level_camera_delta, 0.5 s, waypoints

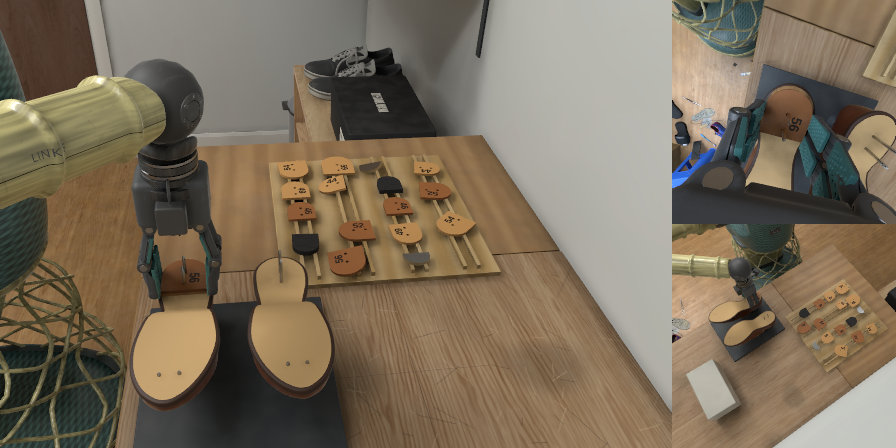R -173 528 633, 0 100 0, 99 0 14, 56. Base. Camera 655, 2 58 82, 100 -3 0

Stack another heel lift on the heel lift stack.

R500500500500501500516 B500500500
